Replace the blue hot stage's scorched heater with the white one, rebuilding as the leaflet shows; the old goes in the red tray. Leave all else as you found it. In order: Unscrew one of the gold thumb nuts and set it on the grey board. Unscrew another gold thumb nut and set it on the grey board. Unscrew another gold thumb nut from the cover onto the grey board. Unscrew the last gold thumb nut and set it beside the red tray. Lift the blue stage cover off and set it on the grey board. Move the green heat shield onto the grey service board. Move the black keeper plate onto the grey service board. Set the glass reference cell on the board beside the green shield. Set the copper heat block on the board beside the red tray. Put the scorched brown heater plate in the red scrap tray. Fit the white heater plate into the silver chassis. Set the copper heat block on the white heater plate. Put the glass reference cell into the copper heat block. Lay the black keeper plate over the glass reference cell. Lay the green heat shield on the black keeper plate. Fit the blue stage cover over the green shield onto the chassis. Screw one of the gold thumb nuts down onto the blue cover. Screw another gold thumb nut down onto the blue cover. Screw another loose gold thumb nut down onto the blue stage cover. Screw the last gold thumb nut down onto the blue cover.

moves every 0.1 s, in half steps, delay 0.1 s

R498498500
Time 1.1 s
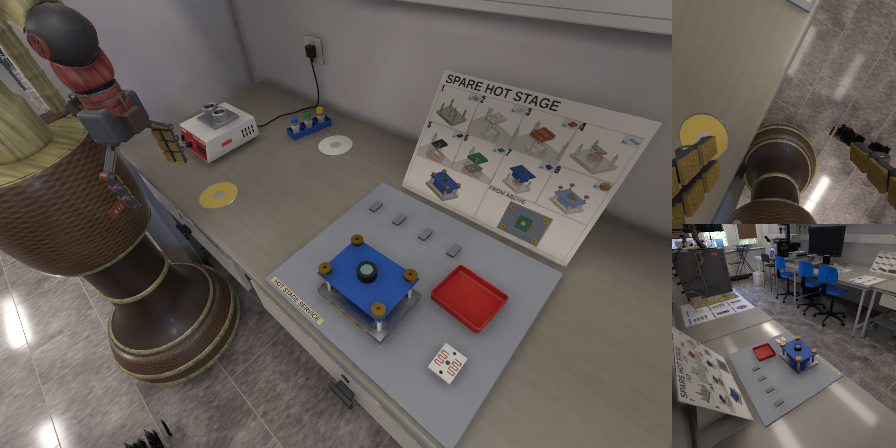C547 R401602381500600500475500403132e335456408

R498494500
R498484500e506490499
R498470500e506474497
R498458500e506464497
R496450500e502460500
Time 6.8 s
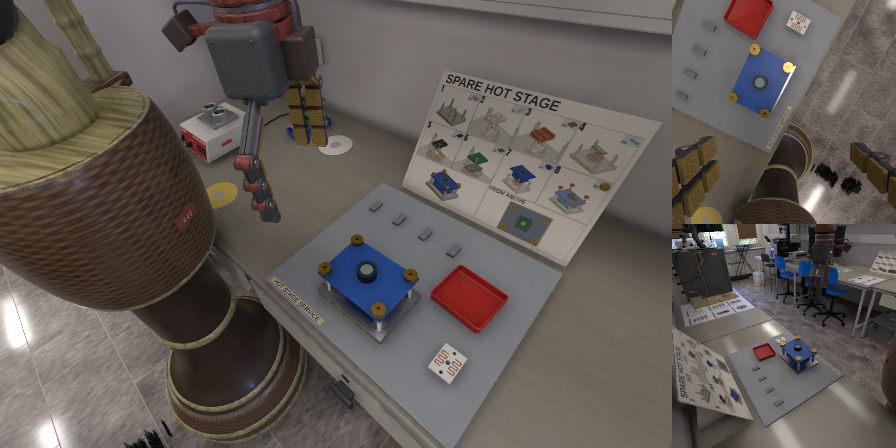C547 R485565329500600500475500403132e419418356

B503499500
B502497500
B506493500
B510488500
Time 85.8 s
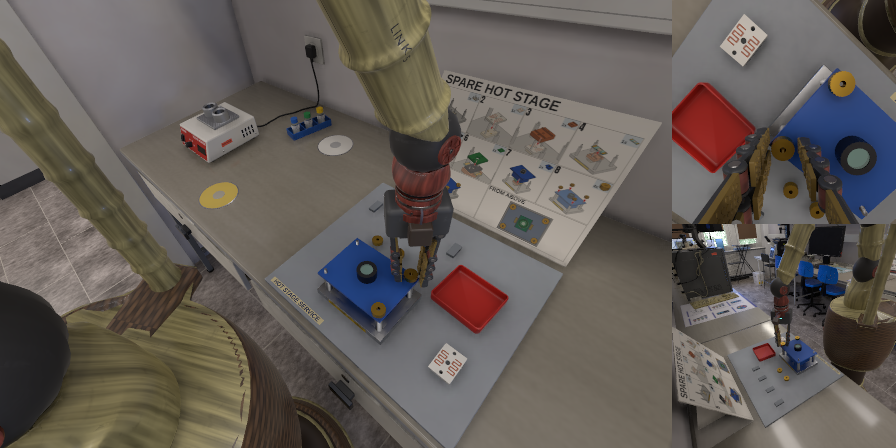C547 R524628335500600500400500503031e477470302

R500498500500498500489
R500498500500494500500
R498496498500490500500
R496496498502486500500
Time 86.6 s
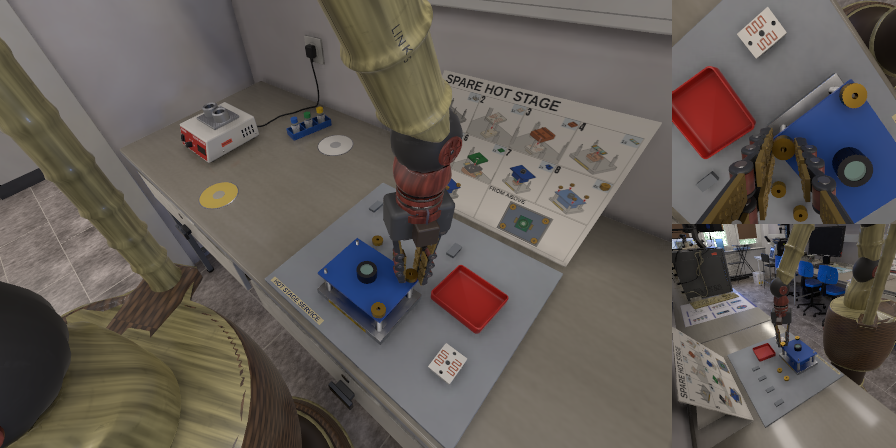C547 R524628335500600500403500477023e478470302

R496496498500384500500
R498496498500382500500
R498496498500382500500
R498496498500382500500
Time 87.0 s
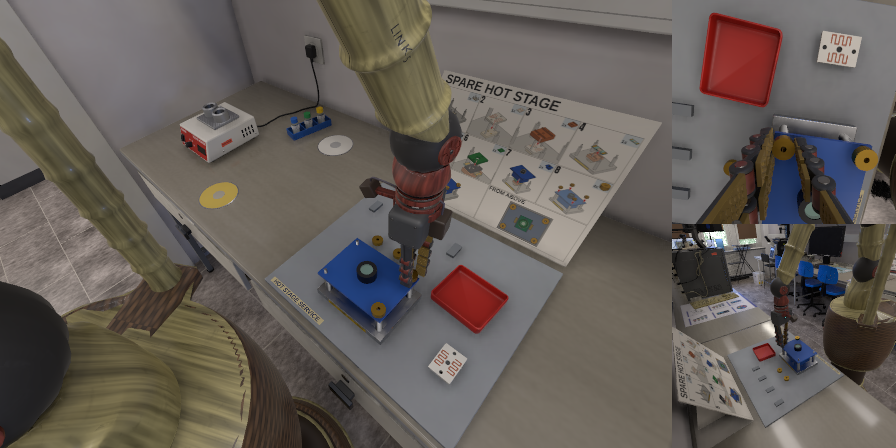C547 R524628335500600500454500411023e477470302

R498496498500382500500
R498496498500380500500
R498496498500380500500
R498496500500382500500
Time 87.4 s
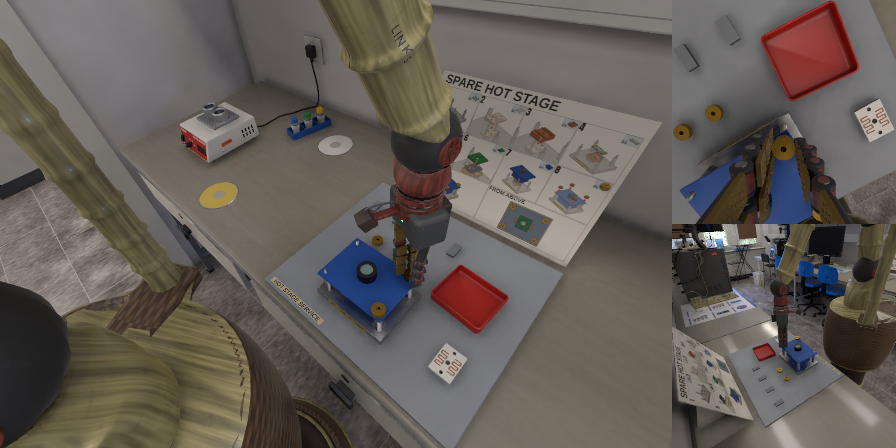C547 R524628335500600500541500409023e477470302

R498496500498382500500
R498496500500382500500
R498496500500382500500
R498496500500380500500
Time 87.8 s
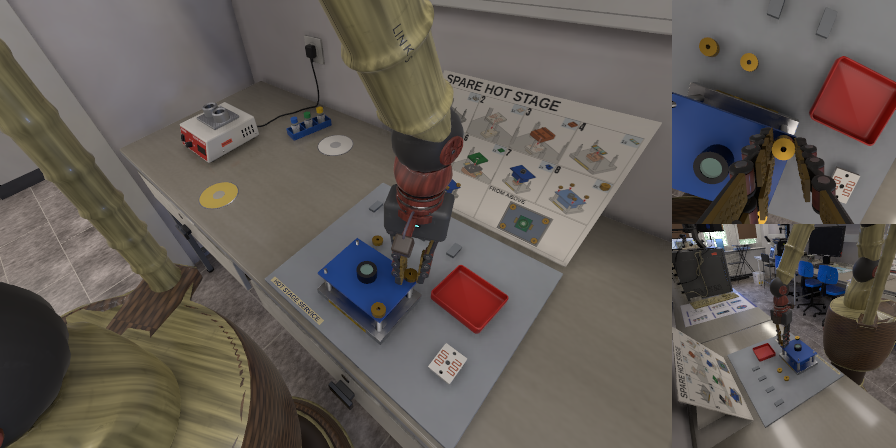C547 R524628335500600500596500473023e478470302

R498496500500380500500
R498496500500382500500
R496496500500382500500
R496496500500382500500
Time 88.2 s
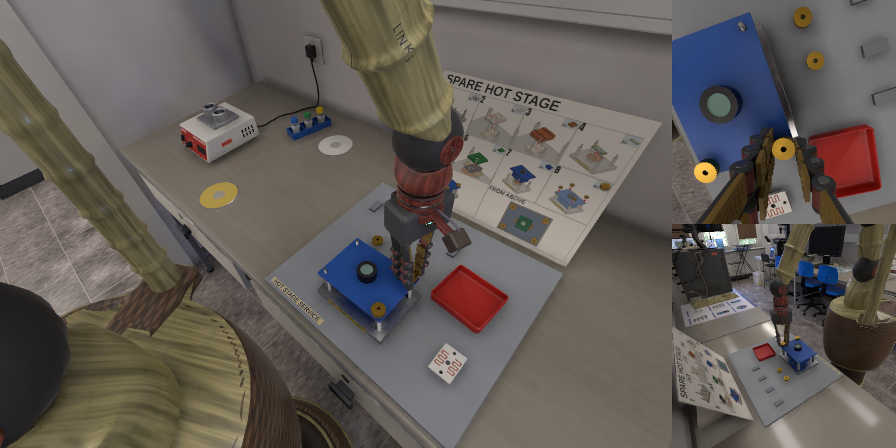C547 R524628335500600500581500559023e478470302

R496496500500382500500
R496496500500380500500
R496496500500380500500
R496496500500390500500
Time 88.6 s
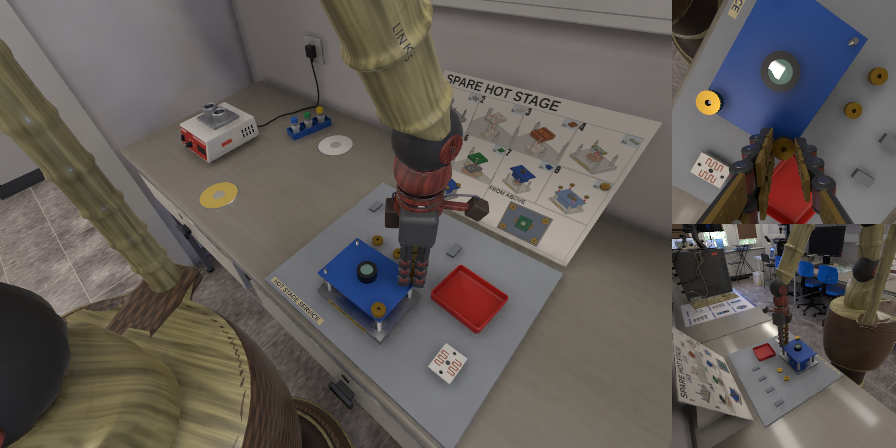C547 R524628335500600500505500600023e478470302

R496496500500432500500
R496496500500474500500
hold
hold
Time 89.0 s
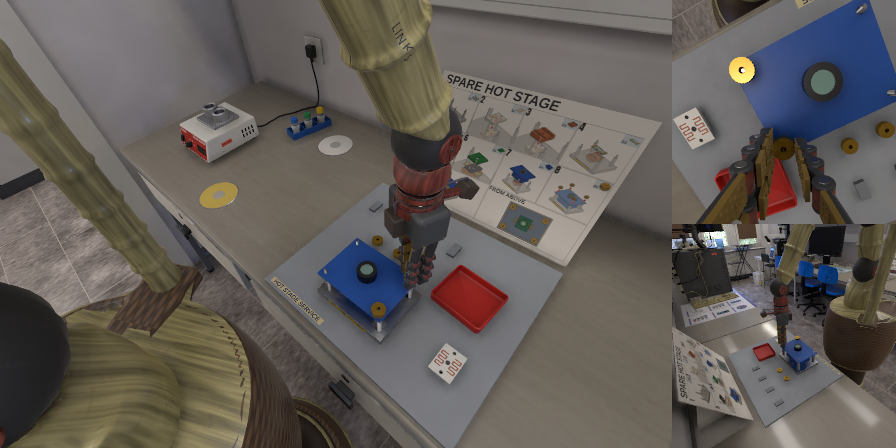C547 R524628335500600500463500593023e477470302

R496496498500504500508
R496496498500510500500
R498496498500524500500
R498496498500544500500
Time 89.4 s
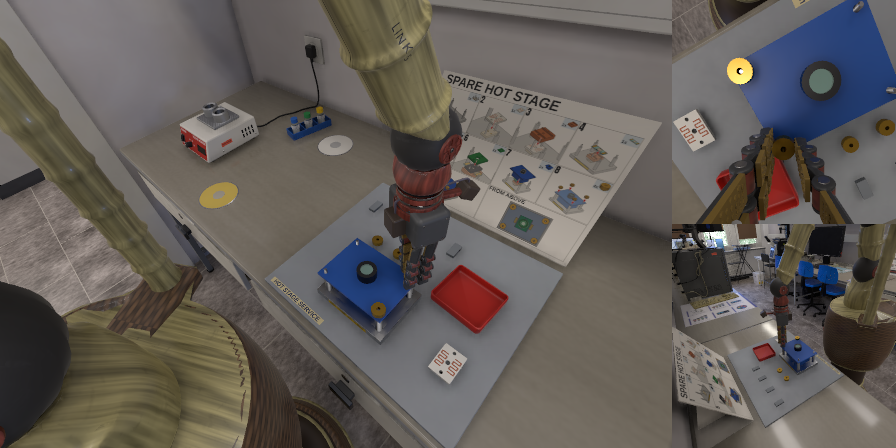C547 R524628335500600500468500595023e477470302

R498498498500574500500
R498498498500598500500
R498498498500608500500
R498496500500612498500
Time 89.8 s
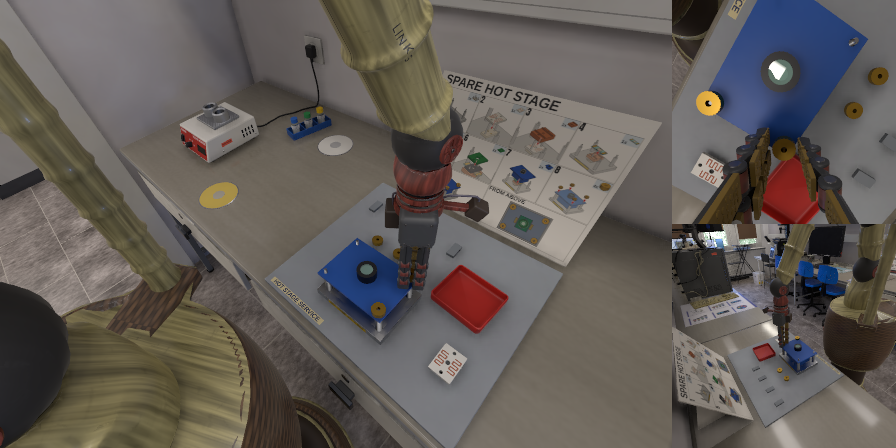C547 R524628335500600500527500596031e478470302

R498496500500612498500
R498496498500610500500
R498496498502610500500
R498496498500612500500
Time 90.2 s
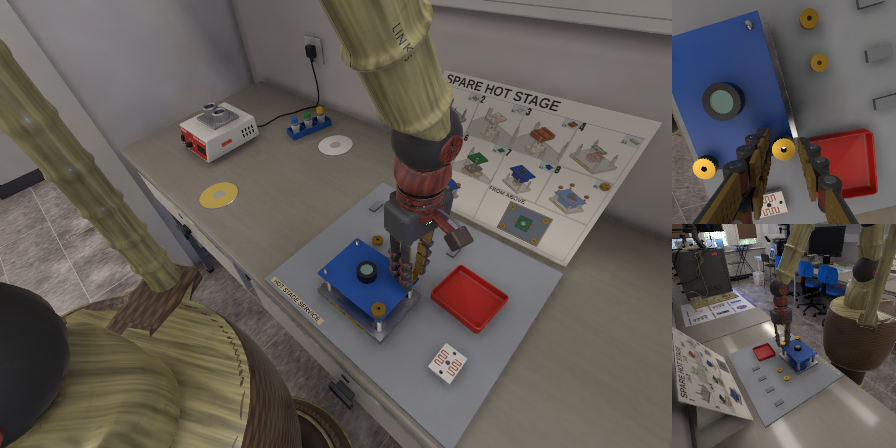C547 R524628335500600500589500545031e478470302

R498496498500612500500
R498496498500610500500
R498498498500610500500
R498498498500612500500
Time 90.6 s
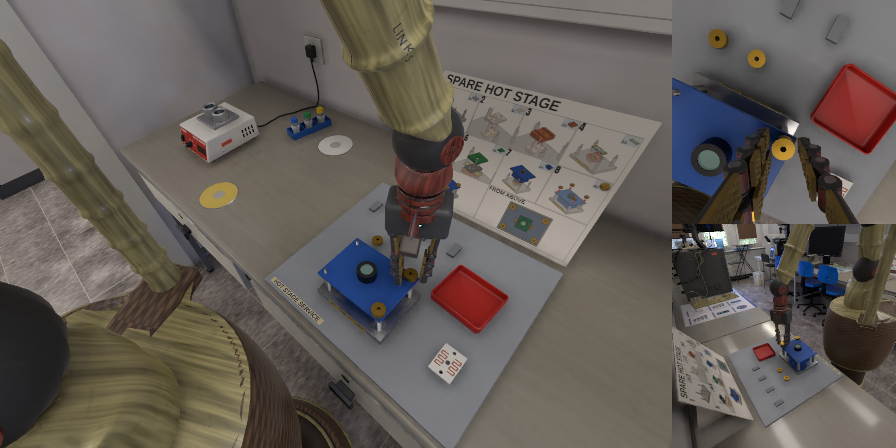C547 R524628335500600500593500464031e478470302

R496496498500612500500
R496496498500610500500
R496496498500610498500
R498496500500612498500
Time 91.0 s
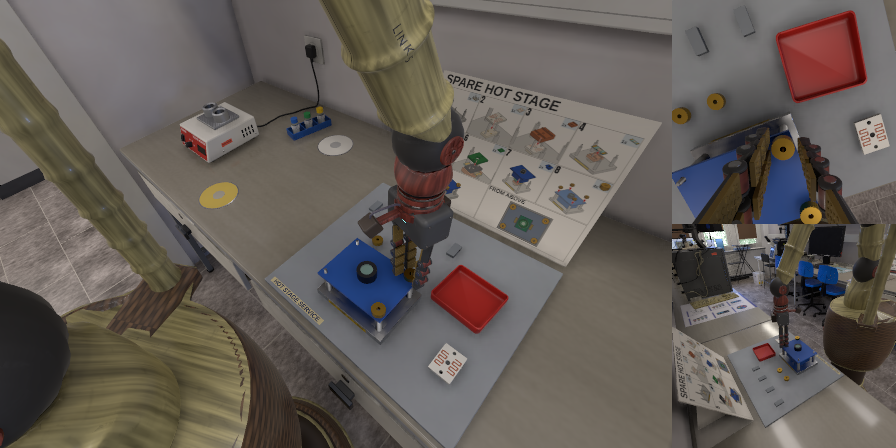C547 R524628335500600500536500407031e478470302

R498496500500612500500
R498496500500610500500
R496498498500610500500
R496498498500612500500
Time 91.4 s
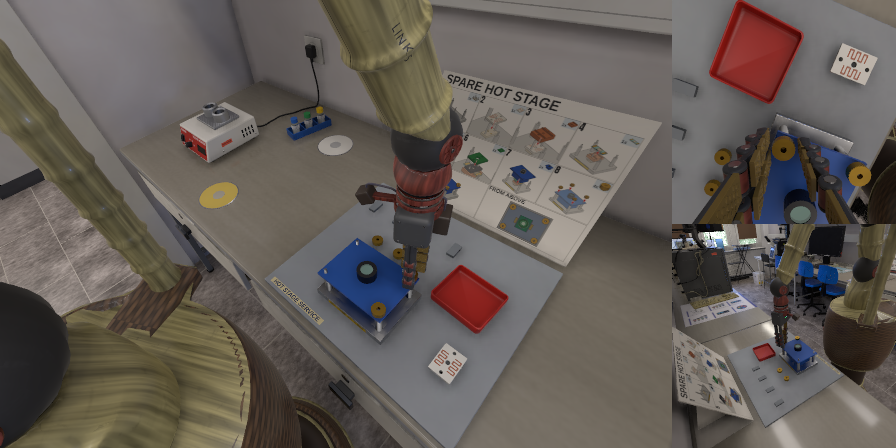C547 R524628335500600500455500411031e477470302

R496496498500612500500
R498496500500610498500
R498496500500610498500
R498496500502604500500
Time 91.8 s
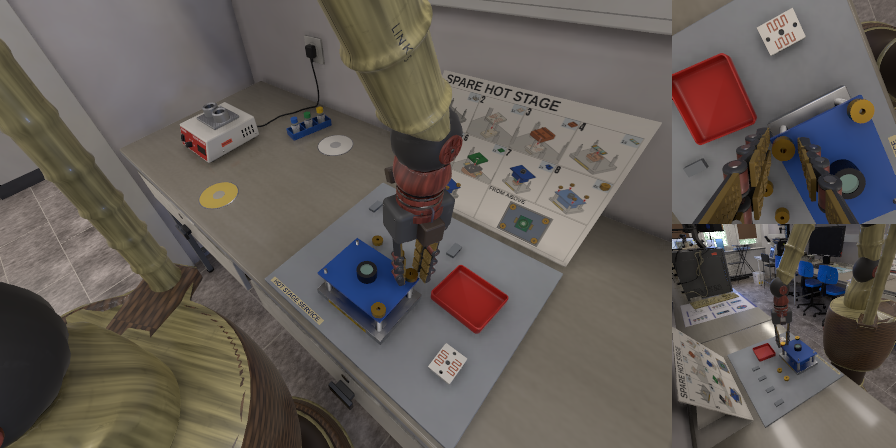C547 R524628335500600500403500474031e477470302

R498496500502566500500
hold
hold
hold
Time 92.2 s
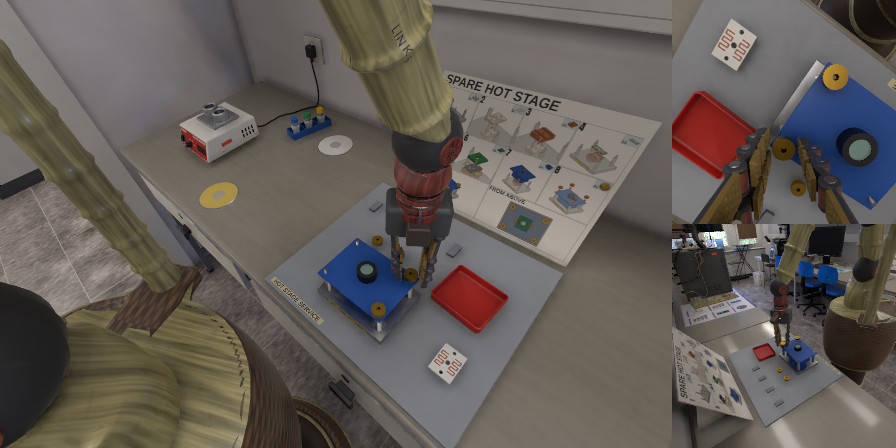C547 R524628335500600500401500513031e477470302

R498496498500498500489
R498496498500494500500
R498496500500490500500
R496498500500488500500
R496498498500478498500
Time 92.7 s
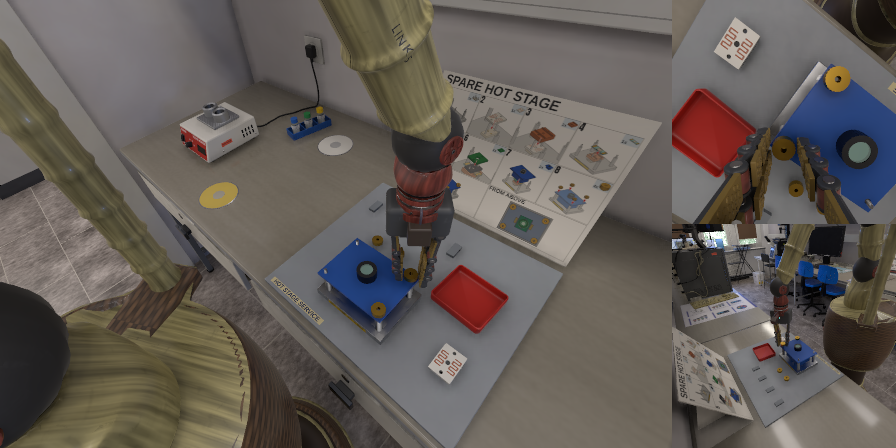C547 R524628335500600500400500509026e477470302

R498498498500464498500
R498498498500434500500
R498498498500406500500
R498498498500392500500
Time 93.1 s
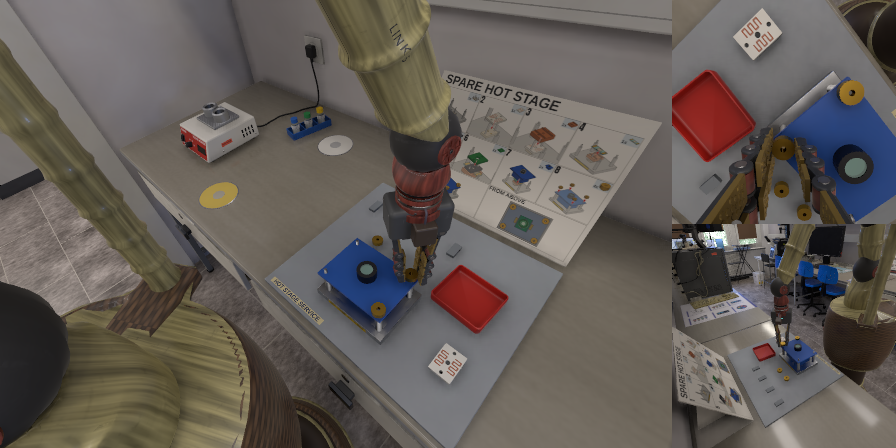C547 R524628335500600500402500479023e477470302

R498498498500388500500
R498498498500388500500
R498498498500390500500
R498498498500390500500
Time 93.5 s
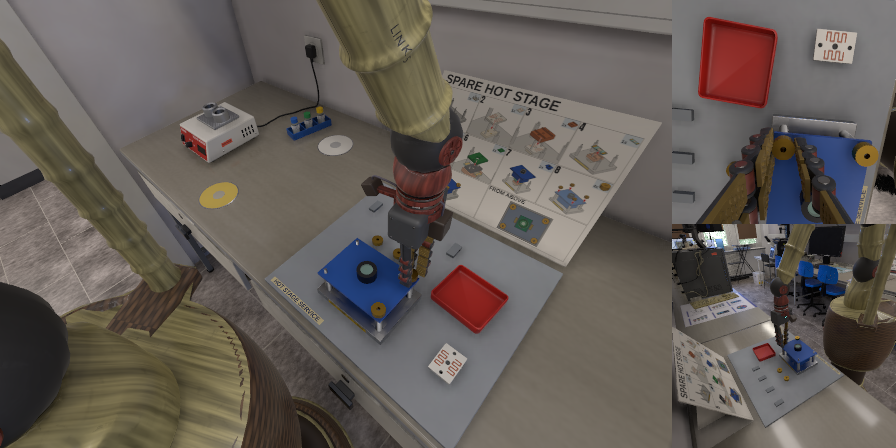C547 R524628335500600500449500414023e477470301

R498498498500388500500
R498498498500388500500
R498498498500388500500
R498498498500388498500
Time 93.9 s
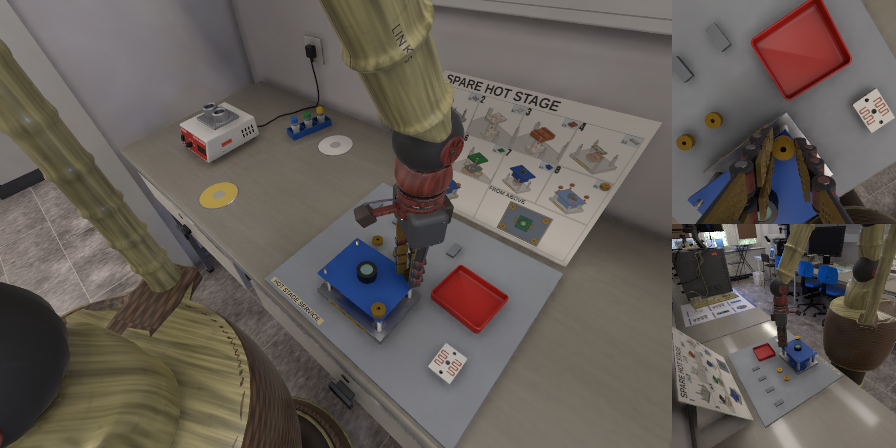C547 R524627335500600500529500404023e477470301

R498498498500388498500
R498498498498388500500
R498498500498390500500
R498498500500390500500
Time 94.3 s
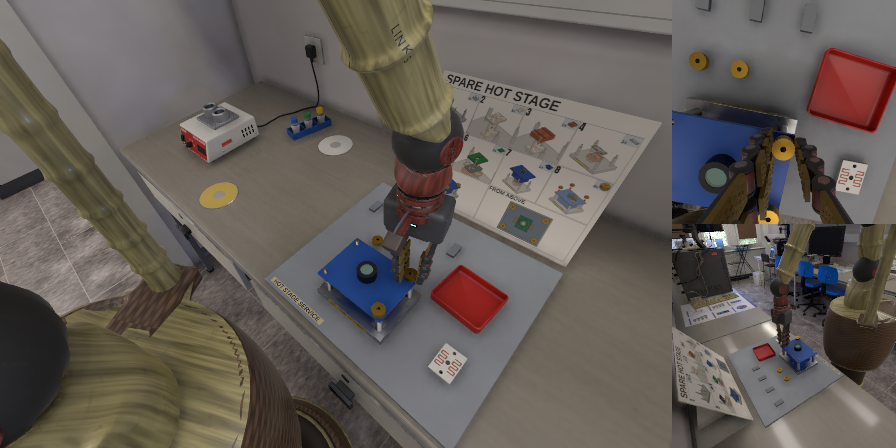C547 R524627335500600500591500458023e477470301

R498496498500388500500
R498496498500388500500
R498496498500388498500
R496496498500388498500
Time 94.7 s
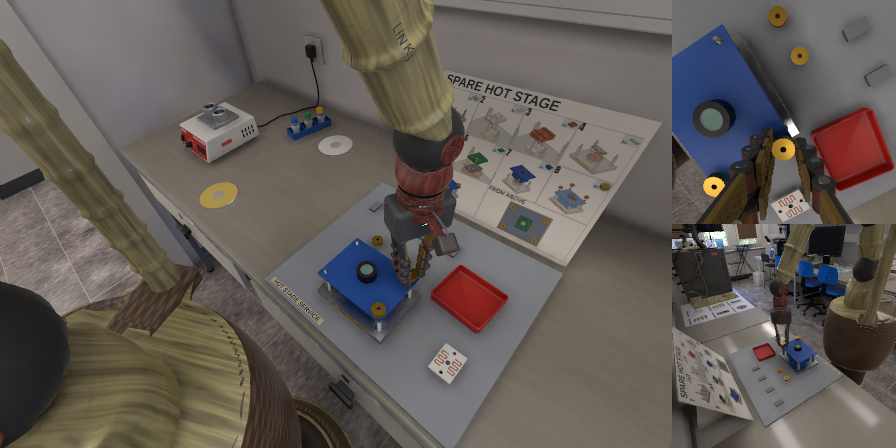C547 R524627335500600500592500539023e478470302

R496496498500388500500
R498494498500390500500
R498494500500390500500
R496494500500388500500
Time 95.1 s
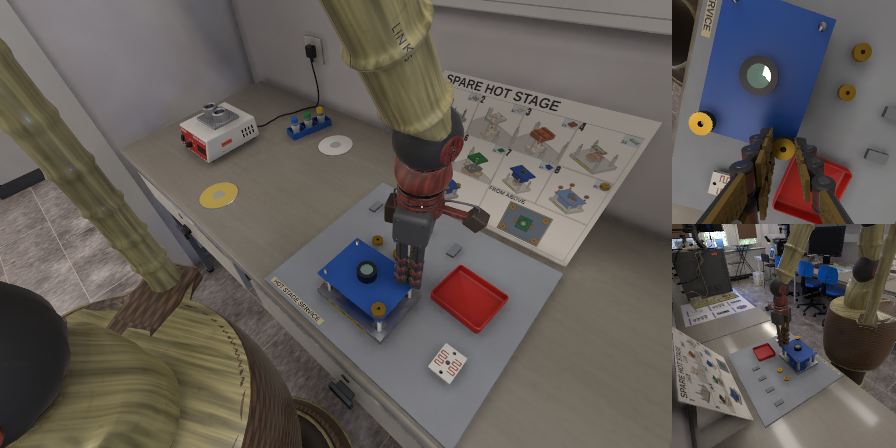C547 R524627335500600500533500595023e477470301

R496494498500396498500
R498496498500436498500
R498496498500476500500
hold
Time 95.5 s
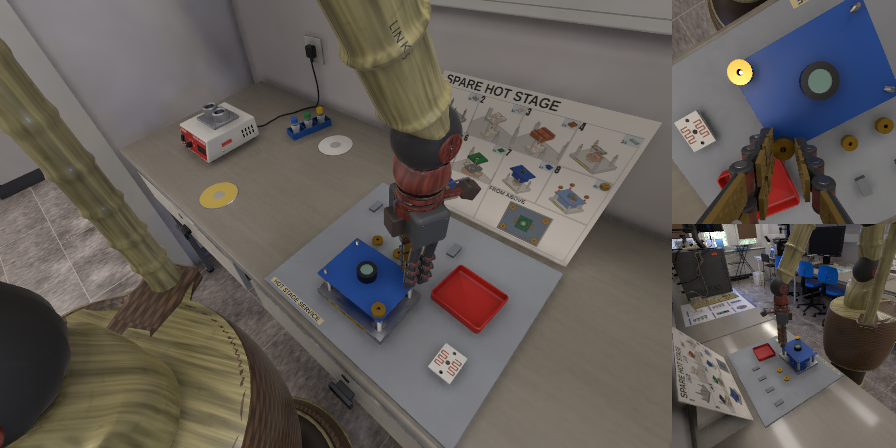C547 R524627335500600500465500594023e477470301

hold
R498482500500524500500
R500468504500552500500
R509470515500580500500
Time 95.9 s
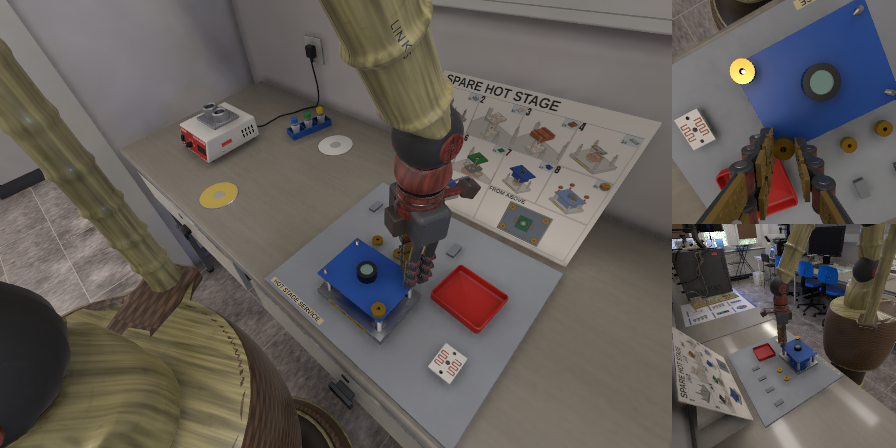C547 R524626335500600500469500595023e476469301

R516480527500600500500
R527492542500608500500
R532502551500610500500
R530520547500612500500
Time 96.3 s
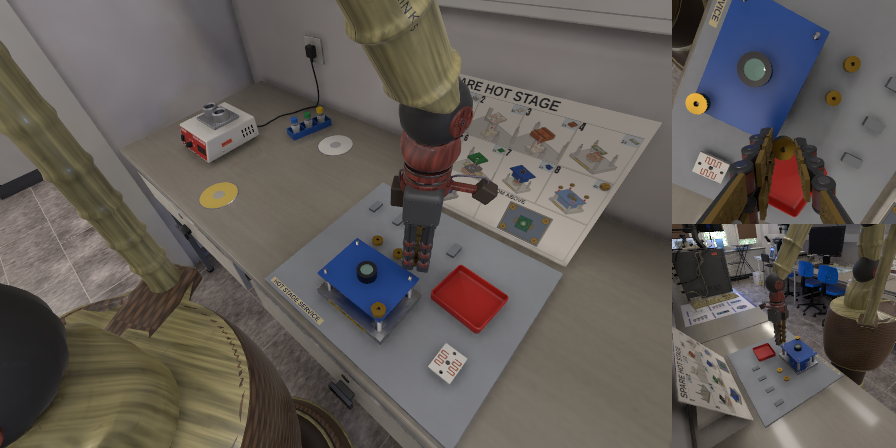C547 R528622341500600500537500593023e477469303

R523540536500612498500
R514566525500612498500
R507584515502608498500
R501580506502588498500
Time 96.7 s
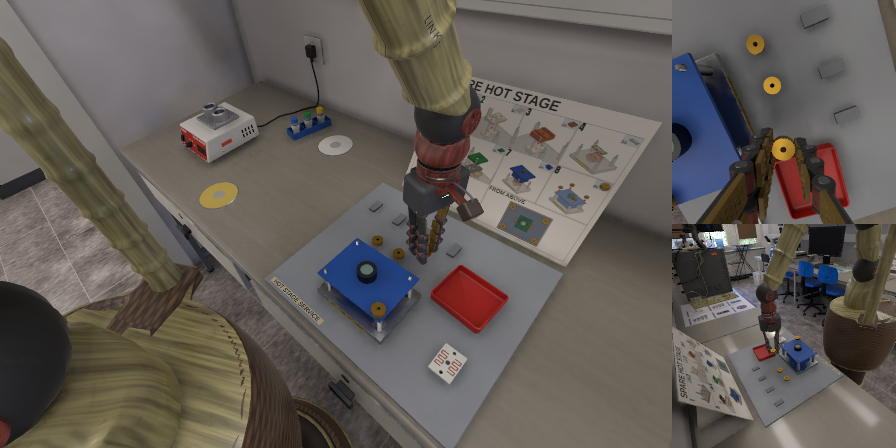C547 R533631350500600499594501535023e484478311

R498564500502564498500
R498540498500534498500
R496522496500512500500
R498506498
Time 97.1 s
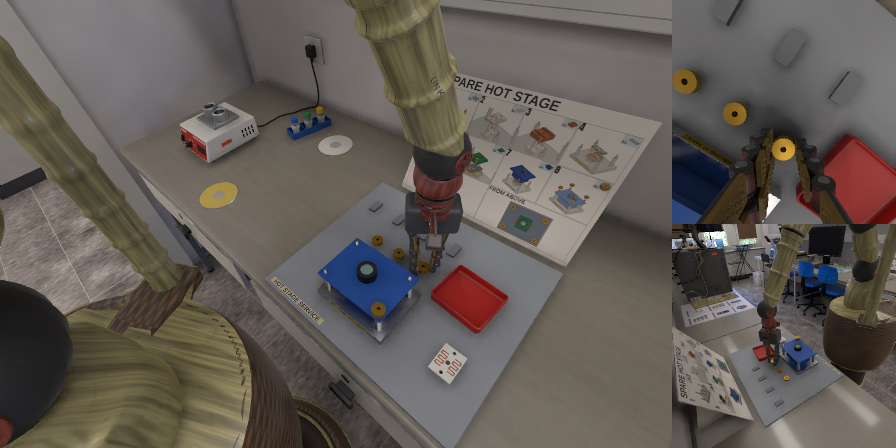C547 R534646351500600500599500486023e491488316

R498500498
hold
hold
R498500498500500498515
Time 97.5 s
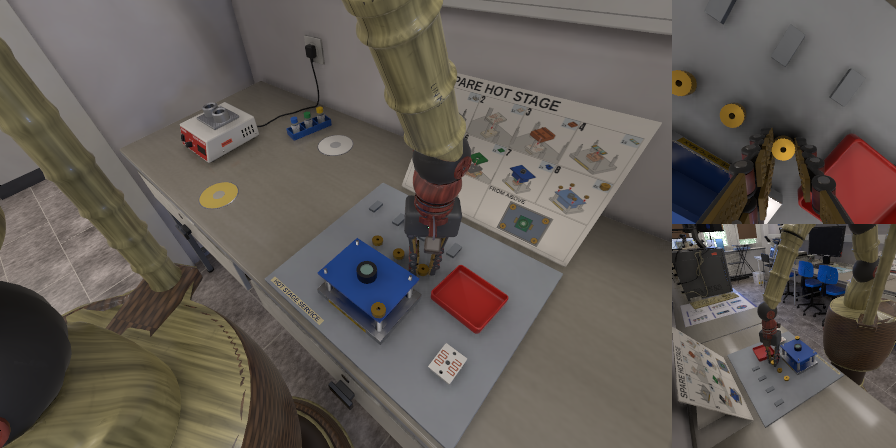C547 R534647351500600500599500485023e491488316

hold
hold
hold
hold
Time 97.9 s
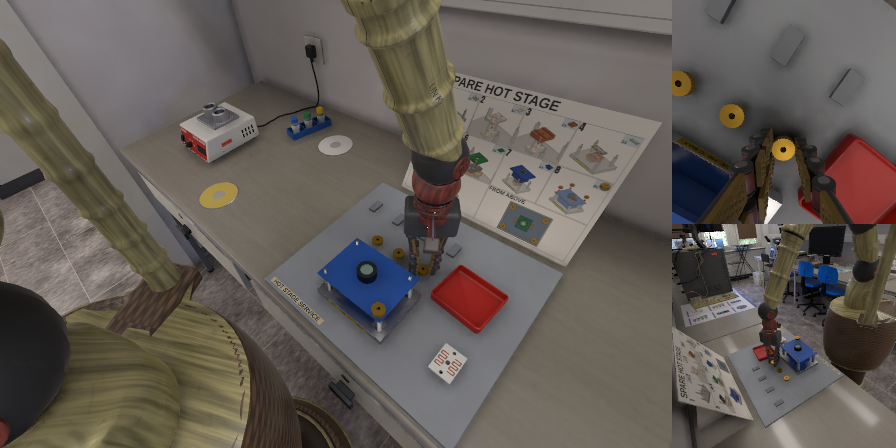C547 R534647351500600500599500485025e491488316

hold
hold
hold
R496484500500512500500
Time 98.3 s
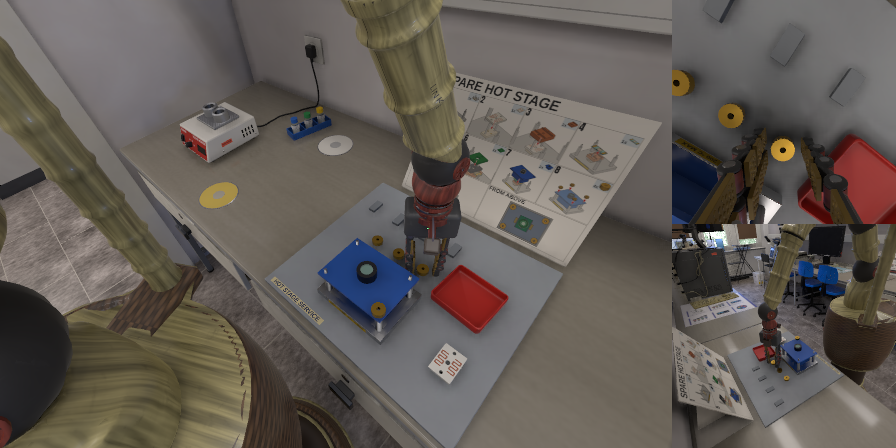C547 R534648351500600500599500485038e491489316

R498464500500534500500
R498438498500562500500
R495418494500590500500
R487412485500606500500
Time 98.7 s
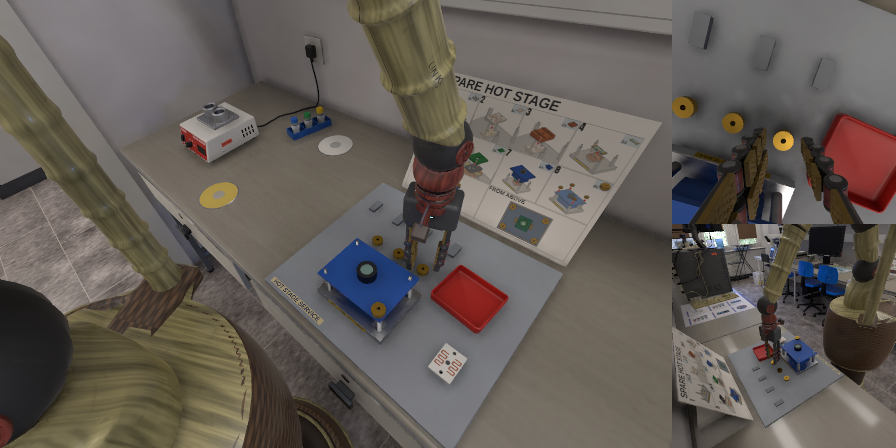C547 R534639351500600500588500452038e488484314

R478418476500612500500
R469434463500612500500
R458450450500612502500
R449468440500612502500
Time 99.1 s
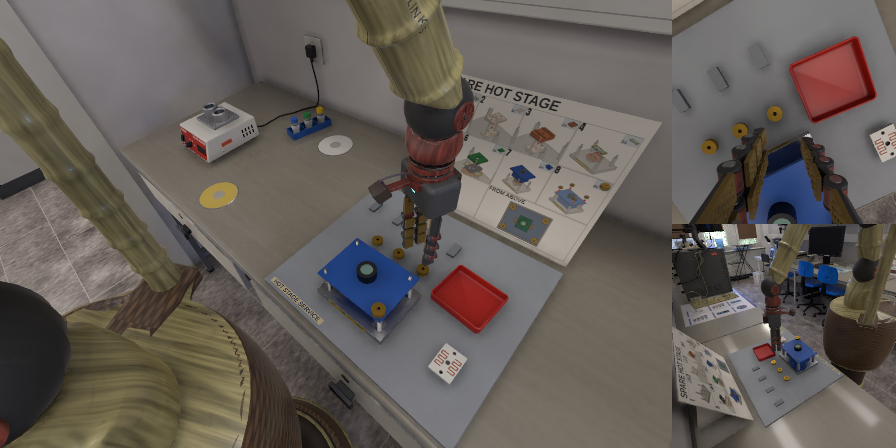C547 R529623344501600500524500403038e479472306

R442482431500610500500
R436490424500610500500
R436494424500612502500
R443500433500612502500
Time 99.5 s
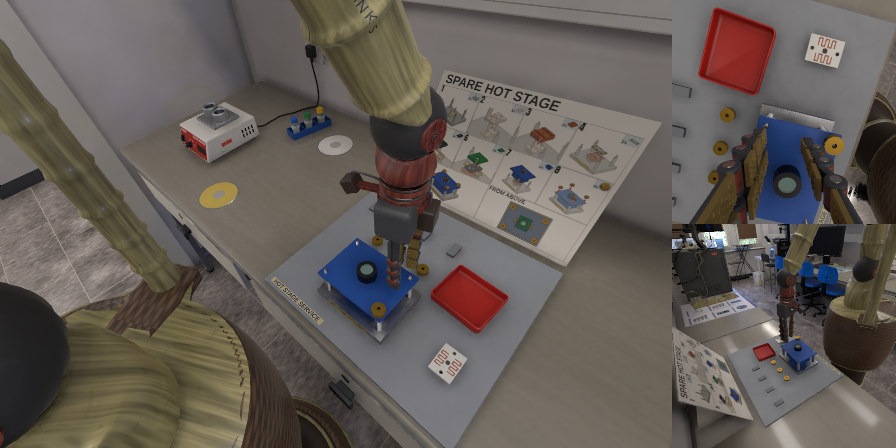C547 R516620329501600501444501417038e469464296

R456504448500612502500
R469514465498610502500
R482524478498610502500
R491532489498598500500
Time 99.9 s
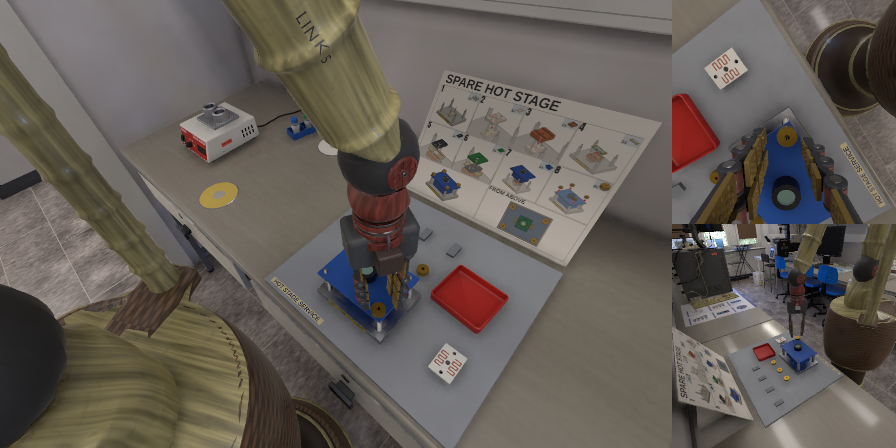C547 R508622319500600500401500487038e464462291

R494530496500578500500
R496520500500550498500
R498506498
R498500498500504500500
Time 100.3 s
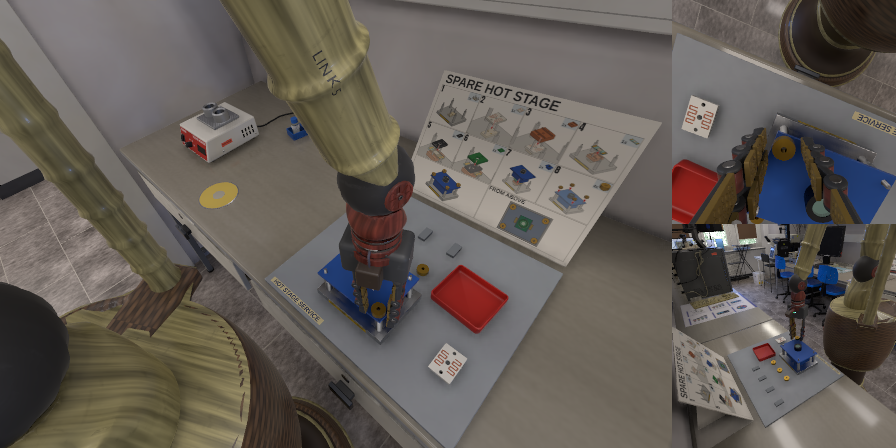C547 R508628319500600500407500536038e468465293

hold
hold
R498496500500500500477
hold
hold
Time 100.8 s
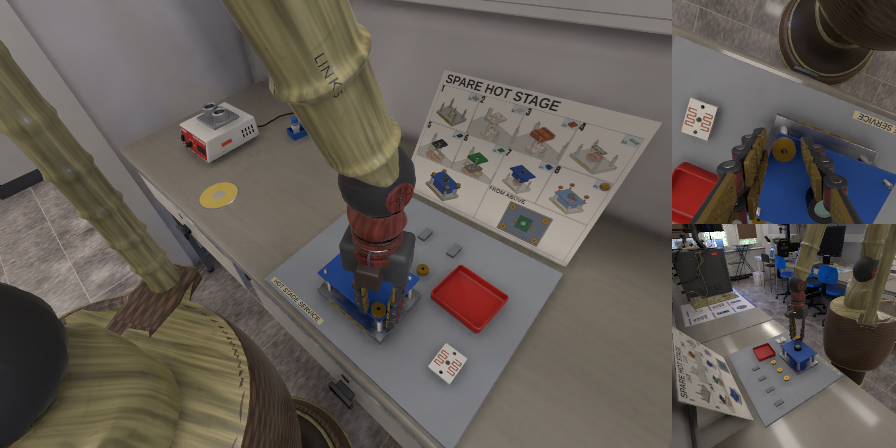C547 R508628318500600500407500536038e469465293

hold
hold
hold
hold
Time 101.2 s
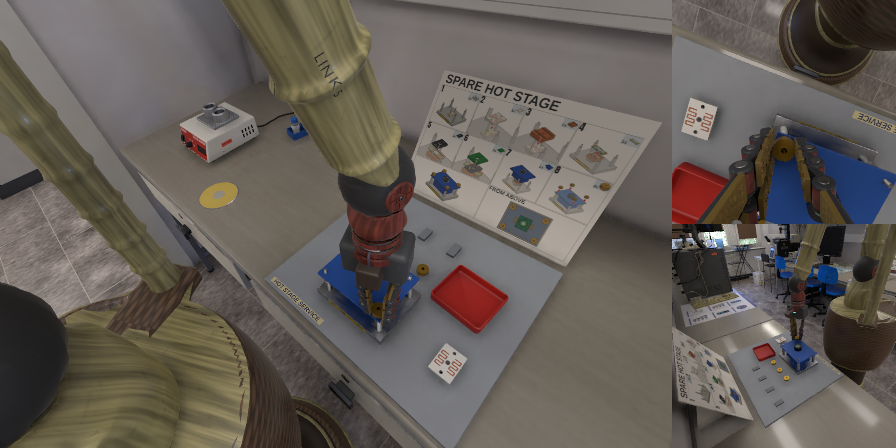C547 R508628318500600500407500536023e469465293

hold
hold
hold
R496496500500474498500
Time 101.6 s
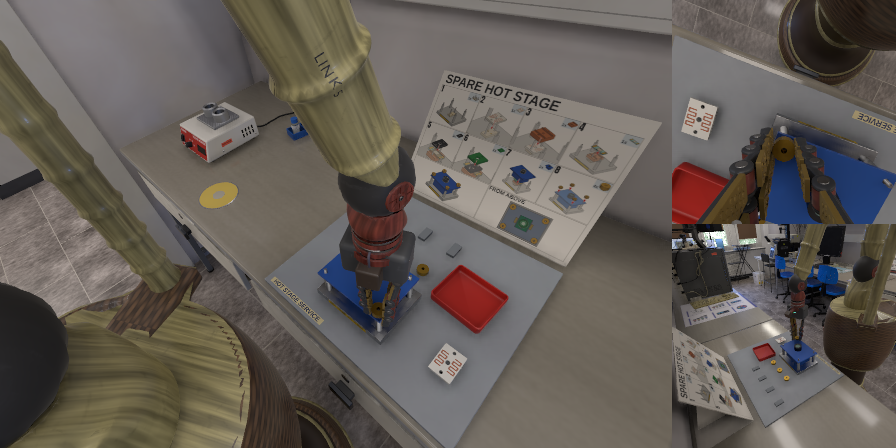C547 R508628318500600500407500536022e469465293

R496496500500430500500
R496496500500400500500
R496496500500390500500
R496496500500388500500
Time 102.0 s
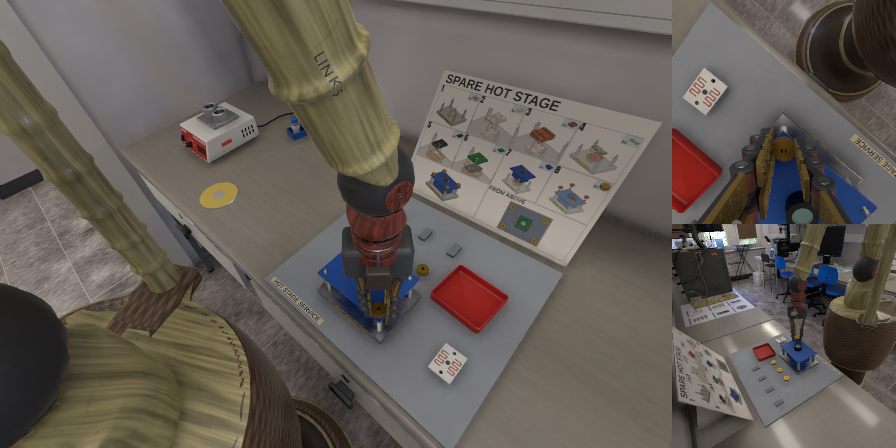C547 R508628318500600500400500493022e469465293

R496496498500388500500
R496496498500388500500
R496496498500388502500
R496496498500388502500
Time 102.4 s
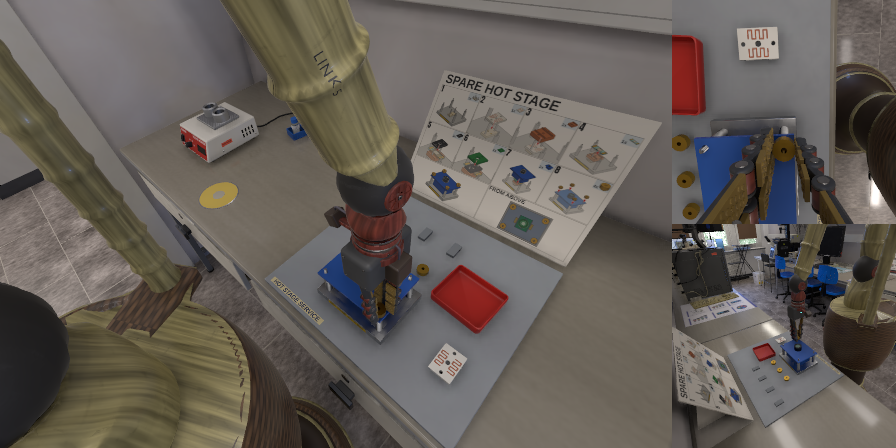C547 R508628318501600500438500422022e469465293

R496496498500388502500
R496496498500388500500
R496496498500388500500
R496496498500390500500
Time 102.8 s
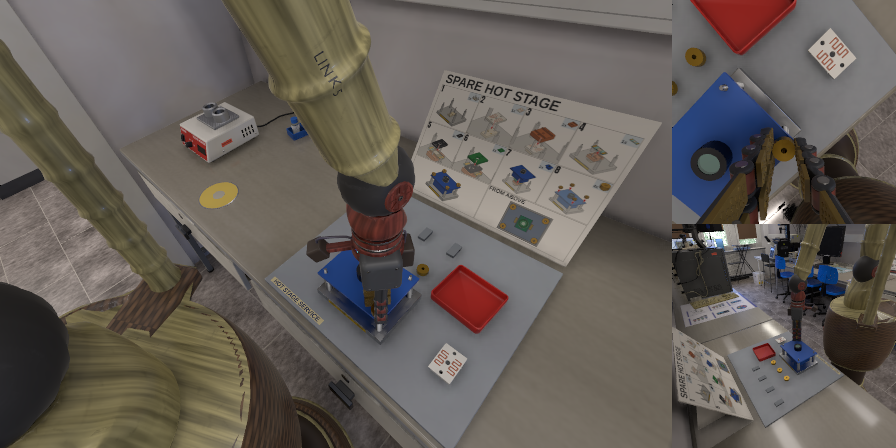C547 R508628319501600500517500401022e469465293

R496496498498390500500
R496496496498388500500
R498496496498388500500
R498496496498390500500
